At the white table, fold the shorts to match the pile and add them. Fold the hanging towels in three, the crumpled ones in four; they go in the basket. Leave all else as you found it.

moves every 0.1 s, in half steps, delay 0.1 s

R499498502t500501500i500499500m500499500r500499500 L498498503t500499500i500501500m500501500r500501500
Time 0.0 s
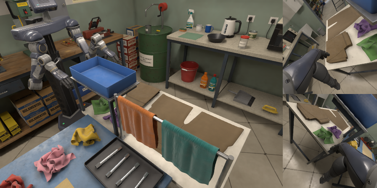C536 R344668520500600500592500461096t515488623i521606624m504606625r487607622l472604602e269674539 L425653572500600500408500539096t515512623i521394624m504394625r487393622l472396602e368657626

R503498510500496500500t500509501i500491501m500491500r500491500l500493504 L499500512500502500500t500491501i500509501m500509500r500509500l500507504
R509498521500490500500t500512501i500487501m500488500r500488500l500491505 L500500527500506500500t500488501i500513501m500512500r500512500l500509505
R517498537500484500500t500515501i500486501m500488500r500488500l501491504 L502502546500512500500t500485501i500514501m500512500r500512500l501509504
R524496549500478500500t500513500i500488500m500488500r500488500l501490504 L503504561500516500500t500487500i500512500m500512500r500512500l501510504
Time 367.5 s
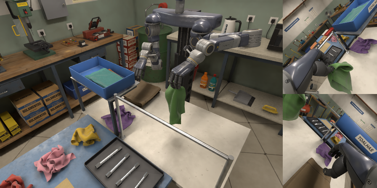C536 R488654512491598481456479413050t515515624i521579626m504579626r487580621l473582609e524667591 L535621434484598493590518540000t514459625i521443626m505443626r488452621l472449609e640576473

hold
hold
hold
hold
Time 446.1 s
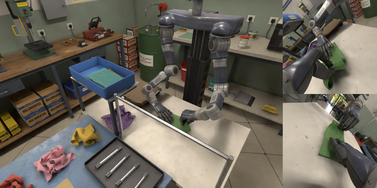C536 R523715470509599489564485424030t556604574i527644596m505653602r482645597l460623585e550662550 L558696439487598511573517434003t515468625i521451625m506450626r487453621l472451609e621662476

L478474524491500489500
L478480521490500490500
L479484519490500490500
L482486519491500491500
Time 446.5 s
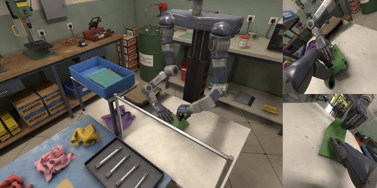C536 R523715470509599489564485425030t556604574i527644596m505653602r482645597l460623585e550662550 L553690443495600504574507434003t514469625i521451625m506451625r487453621l472451609e620662476

L487490515495500494500
Rm499497503
L499498504498500499500
hold
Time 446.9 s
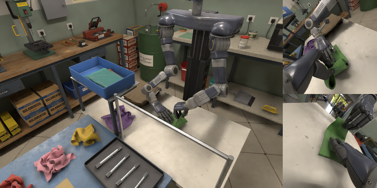C536 R523715470509599488564485425030t556604574i527644596m504653602r482645597l460623585e550662550 L550689446500600500574500433003t514469625i521451625m506451625r487453621l472451609e619662475

hold
L491498509496500495500
L482494519491500491500
L471494526489500487500
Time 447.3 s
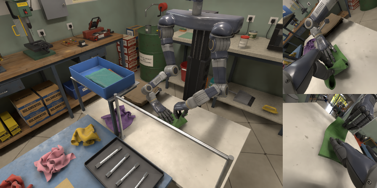C536 R523715470509599489564485425030t556604574i527644596m504653602r482645597l460623585e550662550 L550688447501600499575498433003t514469625i521451625m506451625r487453621l472451609e619662475

R498500503 L468494531486500485500
R495500506 L468498531483500483500
R491496513 L469502529483500483500
R479492529e499502504 L473506527484500481500
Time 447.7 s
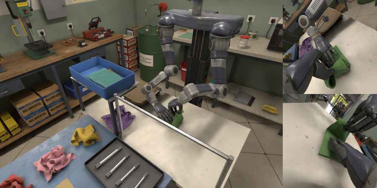C536 R523715470509599489564485425030t556604574i527644596m504653602r482645597l460623585e549662550 L544688452512599489574483434003t514469625i521452625m506451625r487453621l472451609e615661473

R467488543m500497502 L476510522485500484500
R464484546 L482512519486500485500
R464484543 L485512517489500487500
R466486540m501502499 L488512513490500490500
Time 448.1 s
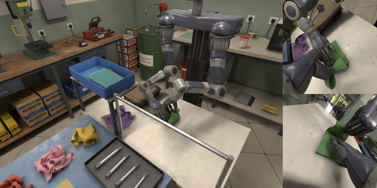C536 R517713478509599489564486424028t556604574i527644596m504650605r482645597l460623585e549663552 L539690456525594478570467437003t514469625i521452625m506451625r487453621l472451609e610660469

R469488539 L491512513491500491500
R469488539m500502498 L493510510493500493500
R469488539 L493510510495500494500
R469488539e492500494 L491512509493500493500
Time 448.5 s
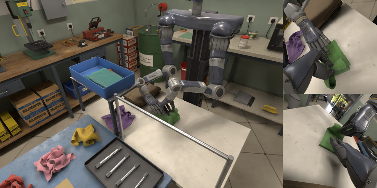C536 R509710487509599489564486424029t556604574i527644596m504652603r482645597l460623585e546664554 L537692458531591472568458439003t514469625i521452625m506451625r487453621l472451609e607659468

R469486539m500501499 L491514509491500491500
R469486537 L490514510491500491500
R470484538 L492516511491500491500
R473484534 L492516511491500491500
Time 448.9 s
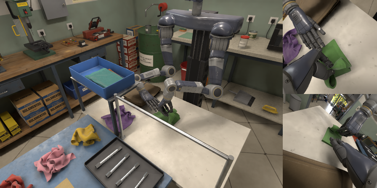C536 R502707495509599489564486424030t556604574i527644596m504653602r482645597l460623585e544664554 L535695460537587467565451442003t514469625i521452625m506451625r487453621l472451609e604658467

R475484531 L493516510491500491500
R480486525 L494512508493500493500
R486490519 L496510505496500495500
L498504503
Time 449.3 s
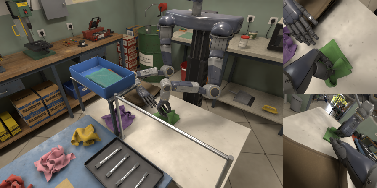C536 R497704502509599489564486424030t556604574i527644596m504654602r482645597l460623585e541664553 L533699461542583463562444445003t514469625i521452625m506451625r487453621l472451609e600657466

R499498504
hold
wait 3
R503500500 L502500501
hold
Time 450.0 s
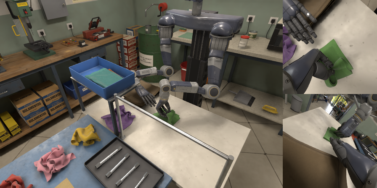C536 R496703503509599489564486424030t556604574i527644596m504654602r482645597l460623585e541664553 L533699462543582462561443445003t514469625i521452625m506451625r487453621l472451609e599657466

hold
R500500500 L502500501
hold
hold
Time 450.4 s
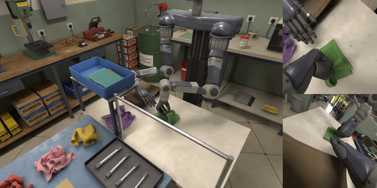C536 R496704503509599489564486424030t556604574i527644596m504654602r482645597l460623585e541664553 L533699462543582462561443445003t514469625i521452625m506451625r487453621l472451609e599657466

R499498504 L499496504498502499500
R497496508 L497492510498504499500
R492492514 L494490515500504500500
R487490518 L490490520500504500500
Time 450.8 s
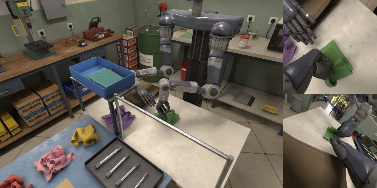C536 R495703503509599489564486424030t556604574i527644596m504654602r482645597l460623585e541664553 L532698463542582461560443444003t514469625i521452625m506451624r487453621l472451609e599657466

R487490518 L490494520498504499500
R486492519 L492498519498504499500
R486492519 L492502519e491494496
R486492519 L493506517498502499500
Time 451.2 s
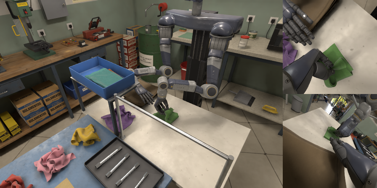C536 R492701507509599489564486424030t556604574i527644596m504654602r482645597l460623585e539664552 L530698467541582460558442443003t515469625i521452625m506451624r487453621l472451609e596656466

R489492515 L495506514
R493494510 L497506510
R498496506 L499504504498500499500
hold
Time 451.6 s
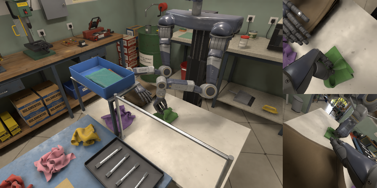C536 R489700510509599489564486424030t556604574i527644596m504654602r482645597l460623585e537663552 L529699469542581459557441443003t515469625i521452625m506452624r487453621l472451609e595656466

R502500501
hold
Lt506456479
Lt504466486i498513494m499504497r500495501l499495500
Lt502487496i500493501m499491500r500489501l498484501
Lt500503500i499482501m499485501r500486500l500483500
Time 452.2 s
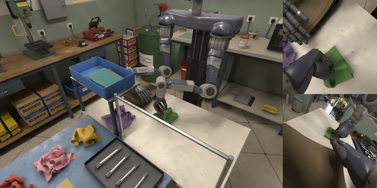C536 R489700510509599489564486424030t556604574i527644596m504654602r482645597l460623585e537663552 L529699469542581458557441443003t515470625i522452625m506451625r487452621l472450609e594655466

Lt500506499i498481500m499486500r500484500l501485500
Lt500509500i497485498m499487500r500491500l502493499
Lt500504500i499494499m499494500r500494500l501496499
Li499500500m500499500
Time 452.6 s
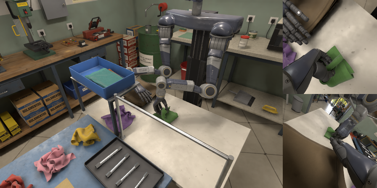C536 R489700510509599489564486424030t556604574i527644596m504654602r482645597l460623585e537663552 L529699469542581458557441443025t515473624i521432625m504434625r487434622l472432610e594655466

Ll500499500
hold
R500498503 L502498501500500503500
R498496506 L498496503504500505500i501501500
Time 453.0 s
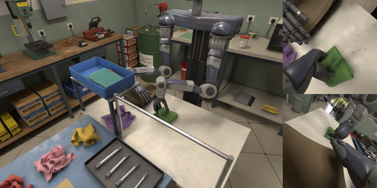C536 R489700510509599489564486424030t556604574i527644596m504654602r482645597l460623585e537663552 L529699469542581458557441443027t515474624i520432625m504432625r487432622l472430609e594655466

R494494508 L495496506509500509500
R492494511e492494487 L491496509512500514500
R489492515 L489498512517500517500
R490492517 L488502516522500521500
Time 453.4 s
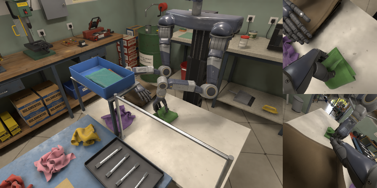C536 R488699512509599489564486424030t556604574i527644596m504654602r482645597l460623585e536663551 L527699470537585463561448440027t515474624i521433625m504433625r487432622l472430609e596657467

R487490518 L485504517522500524500
R485490517e481506516 L485504517522500524500
R487490515e477512535 L484504515521500522500
R489492519e478512541 L482502519517500517500
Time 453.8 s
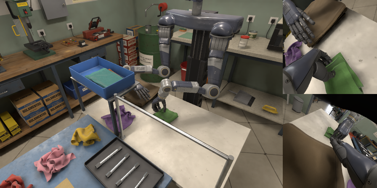C536 R485697515509599489564486424030t556604574i527644596m504654602r482645597l460623585e533663551 L523700474521595478568470433027t515474624i521433625m504433625r487432622l472430609e602660471

R488490521e478510541 L482500522515500513500
R488490523e478508541 L481498523512500514500
R491490523e479506539 L481496523511500513500
R492492521e483504534 L483494520509500509500
